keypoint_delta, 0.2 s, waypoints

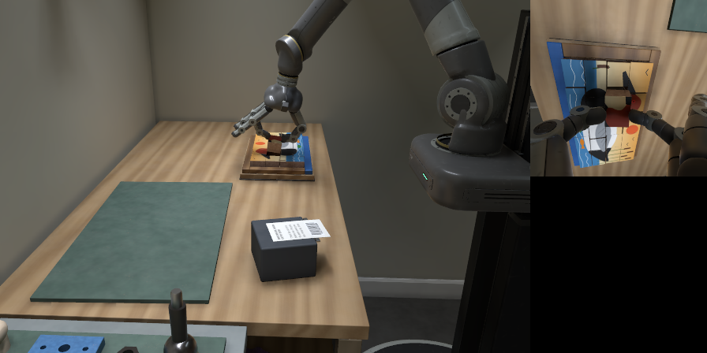R 32 430 1393, -17 98 11, -98 -18 3, 33, tips 0 -31 158, 30 119 162, 0 25 160, -30 119 162. Base. Camera 527, 0 37 93, 100 0 0

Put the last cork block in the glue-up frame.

R499501500496499500505501500t500501499i500500500m500498499r500500500
